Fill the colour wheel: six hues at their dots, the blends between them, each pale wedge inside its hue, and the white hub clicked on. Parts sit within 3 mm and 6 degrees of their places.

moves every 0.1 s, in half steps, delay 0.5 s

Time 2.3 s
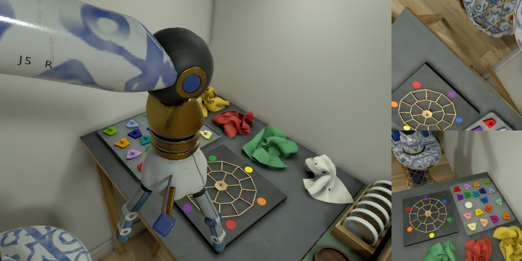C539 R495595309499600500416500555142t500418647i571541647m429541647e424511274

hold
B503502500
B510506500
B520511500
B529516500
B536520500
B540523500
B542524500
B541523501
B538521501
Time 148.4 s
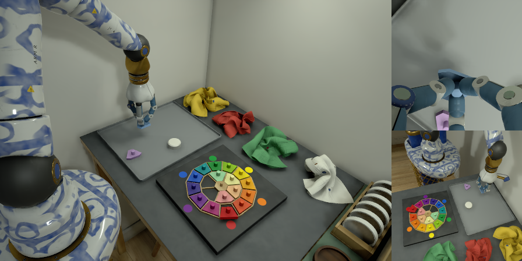C539 R464639424500600501593500462007t500488646i510506646m490506647e427524372

R571498431498440499500
R571498431498440499500
R572500430498438499500
R571500431498438499500
R571500431498440499500
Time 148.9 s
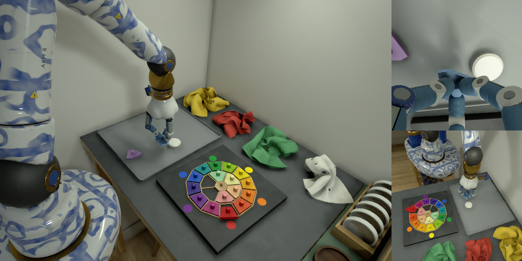C539 R481639406500600500599500514007t500488646i510506646m490506647e438520365

R568502434498446499500
R559504442498454499500
R541508459498470499500
R522512476500488500500
R509508492
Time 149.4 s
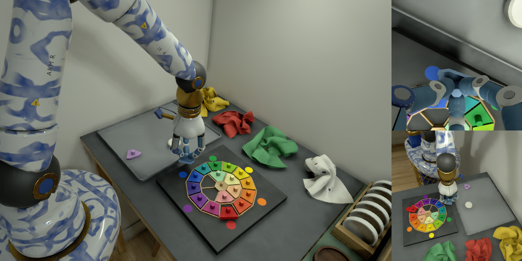C539 R501638387500600500575500566007t500488646i510505646m490506646e449519357

R504502498498500499500
hold
hold
R499508502
R500514503
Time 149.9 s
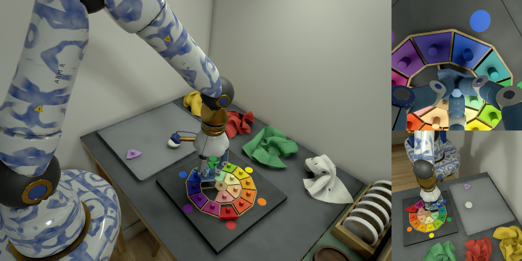C539 R514640373499600500548500587007t500488646i510505646m490506646e458521354

R500518503
R499520502
R500518500
R500514500
R500510500
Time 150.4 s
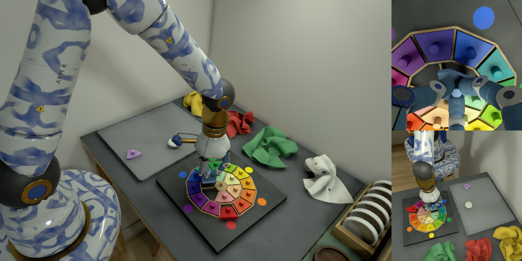C539 R514642373500600500548500587007t500488646i510505646m490506646e459522355

R500506500e499504507
Re498502506
hold
hold
hold
